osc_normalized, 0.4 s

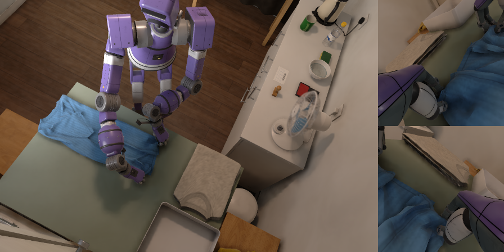R 597 -187 815, 0 -1 -100, 50 87 -1, 0, tips 15 48 120, 19 60 125, 4 57 124, -12 54 122. L 416 -39 815, 0 0 -100, -88 -47 0, 1, tips 17 -43 122, 24 -59 125, 3 -60 125, -13 -56 122. Base. Camera 981 -261 2426, -35 23 -91, 21 96 16

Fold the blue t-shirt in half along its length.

[-0.007, -0.007, 0.087, 0.051, -0.039, 0.001, 1.00, 0.000, 0.000, 0.000, 0.000, 0.000, 0.000, 0.000, 0.000, 0.000, 0.000, 0.000, 0.000, -0.007, -0.007, 0.082, 0.025, -0.049, -0.013, 1.00, 0.000, 0.000, 0.000, 0.000, 0.000, 0.000, 0.000, 0.000, 0.000, -0.003, 0.008, -0.001, 0.000, 0.000, 0.000]
